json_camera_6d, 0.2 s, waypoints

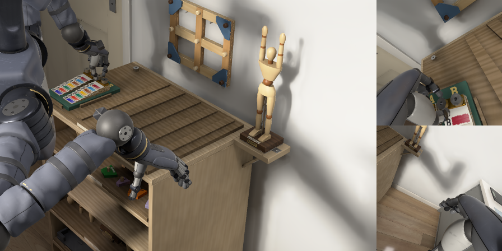R -71 136 1394, -3 85 53, 84 -26 48, 96, tips 15 -12 123, 21 106 124, 4 106 125, -13 107 122, -28 104 102. L -314 -180 2227, -3 85 52, -56 42 -72, 14, tips 16 -26 124, 17 -65 126, 7 -45 62, -10 -41 56, -22 -42 51. Base. Camera 1109, 4 -85 -53
{"right": {"position": [-0.071, 0.136, 1.394], "rotation": [-0.546, -0.456, 0.703, 0.837, -0.264, 0.480], "gripper": 0.096, "thumb": [0.015, -0.012, 0.123], "index": [0.021, 0.106, 0.124], "middle": [0.004, 0.106, 0.125], "ring": [-0.013, 0.107, 0.122], "little": [-0.028, 0.104, 0.102]}, "left": {"position": [-0.314, -0.180, 2.227], "rotation": [0.830, 0.312, -0.462, -0.557, 0.420, -0.717], "gripper": 0.014, "thumb": [0.016, -0.026, 0.124], "index": [0.017, -0.065, 0.126], "middle": [0.007, -0.045, 0.062], "ring": [-0.010, -0.041, 0.056], "little": [-0.022, -0.042, 0.051]}, "base": [0.000, 0.000, 0.000]}

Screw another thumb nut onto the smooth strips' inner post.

{"right": {"position": [-0.072, 0.136, 1.394], "rotation": [-0.546, -0.454, 0.704, 0.837, -0.260, 0.481], "gripper": 0.096, "thumb": [0.015, -0.012, 0.123], "index": [0.021, 0.106, 0.124], "middle": [0.004, 0.106, 0.125], "ring": [-0.013, 0.107, 0.122], "little": [-0.028, 0.104, 0.102]}, "left": {"position": [-0.317, -0.178, 2.228], "rotation": [0.999, 0.028, 0.018, 0.001, 0.528, -0.849], "gripper": 0.012, "thumb": [0.017, -0.027, 0.124], "index": [0.017, -0.065, 0.126], "middle": [0.007, -0.044, 0.064], "ring": [-0.010, -0.041, 0.057], "little": [-0.021, -0.041, 0.052]}, "base": [0.001, 0.000, 0.000]}
